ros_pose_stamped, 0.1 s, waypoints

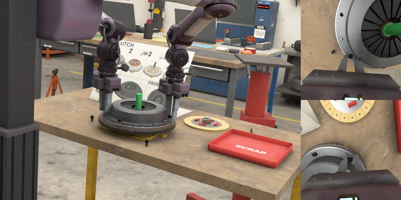R 476 -199 871, 1 0 -100, -27 -96 0, 20. L 345 4 870, 0 0 -100, -27 -96 0, 20. Base. Camera -870 -909 1296, 83 50 -24, 53 -84 9
right_pose: {position: {x: 0.4756, y: -0.1989, z: 0.8710}, orientation: {x: -0.991, y: 0.137, z: -0.003, w: 0.002}}
right_gripper: {position: 0.0203}
left_pose: {position: {x: 0.3453, y: 0.0041, z: 0.8700}, orientation: {x: -0.991, y: 0.137, z: 0.000, w: 0.000}}
left_gripper: {position: 0.0204}
base: {forward: 0.0000, left: 0.0000, turn_left: 0.000}

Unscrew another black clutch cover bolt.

right_pose: {position: {x: 0.4739, y: -0.2000, z: 0.8710}, orientation: {x: -0.954, y: 0.300, z: -0.003, w: 0.002}}
left_pose: {position: {x: 0.3470, y: 0.0051, z: 0.8700}, orientation: {x: -0.954, y: 0.301, z: 0.001, w: 0.001}}
base: {forward: 0.0005, left: 0.0001, turn_left: 0.000}
